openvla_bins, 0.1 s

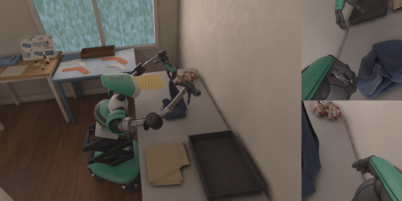R 312 -12 1540, 8 77 63, 55 -56 62, 96, tips 15 -12 123, 21 106 124, 4 106 125, -13 107 122, -28 104 102. L 173 -186 1738, 6 78 63, -73 -39 55, 0, tips 16 -47 121, 22 -58 126, 5 -50 122, -12 -50 122, -28 -52 109. Base. Camera 1173, -6 -78 -62

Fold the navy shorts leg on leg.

128 128 128 128 128 128 255 128 128 128 128 128 128 128 128 128 128 128 128 128 128 128 128 126 127 128 128 127 0 128 128 128 128 128 128 128 128 128 128 128 128 128 128 128 128 128 128
